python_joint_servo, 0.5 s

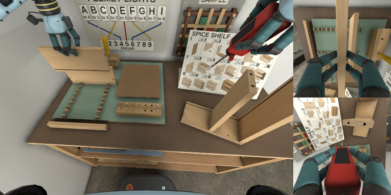R joints 141 64 -90 117 -72 102 75, 403 -238 387, 48 2 -88, -83 34 -44, 29, tips 19 -22 129, 19 23 130, -19 26 130, -19 -25 130. L joints 113 37 -99 58 -77 103 17, 578 306 252, 0 0 -100, 100 -5 0, 10, tips 19 13 130, 19 -14 131, -19 -14 130, -19 13 130. Torso joints 624. Base. Head 0 52. Camera 130 0 517, 61 0 -79, 0 -100 0
right.servo_j([2.456, 1.118, -1.577, 2.048, -1.248, 1.774, 1.310])
right.gripper.move(0.029)
right.move_thumb(0.019, -0.022, 0.129)
right.move_index(0.019, 0.023, 0.130)
right.move_middle(-0.019, 0.026, 0.130)
right.move_ring(-0.019, -0.025, 0.130)
left.servo_j([1.964, 0.654, -1.735, 1.004, -1.350, 1.799, 0.295])
left.gripper.move(0.010)
left.move_thumb(0.019, 0.013, 0.130)
left.move_index(0.019, -0.014, 0.131)
left.move_middle(-0.019, -0.014, 0.130)
left.move_ring(-0.019, 0.013, 0.130)
torso.move(0.624)
base.move(0.000, 0.000, 0.000)
head.move(0.000, 0.906)

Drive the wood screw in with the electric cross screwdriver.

right.servo_j([2.510, 1.578, -1.485, 2.122, -1.413, 1.802, 1.054])
right.gripper.move(0.014)
right.move_thumb(0.018, 0.014, 0.110)
right.move_index(0.022, -0.029, 0.087)
right.move_middle(-0.016, -0.028, 0.086)
right.move_ring(-0.016, 0.029, 0.087)
left.servo_j([1.966, 0.655, -1.734, 1.004, -1.350, 1.800, 0.296])
left.gripper.move(0.000)
left.move_thumb(0.019, -0.023, 0.108)
left.move_index(0.019, 0.036, 0.080)
left.move_middle(-0.019, 0.034, 0.077)
left.move_ring(-0.019, -0.036, 0.081)
head.move(-0.002, 0.907)
